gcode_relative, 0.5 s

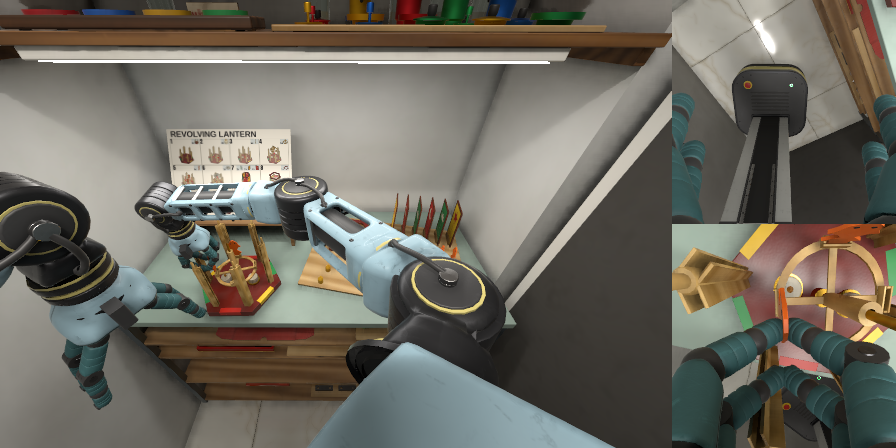R 623 -283 960, 7 -16 -99, -70 -71 6, 0, tips 19 -6 131, 19 7 131, -19 4 130, -19 -5 130. L 404 -80 1114, 0 0 -100, 0 -100 0, 112, tips 19 66 131, 19 -66 131, -19 -66 131, -19 66 131. Base. Head -60 39. Camera 98 -75 1458, 39 -67 -63, -86 -50 0

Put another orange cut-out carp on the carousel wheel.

T1 G91 G1 X1.9 Y-2.4 Z-12.7 A0.8 B0.5 C-0.5 S0.0
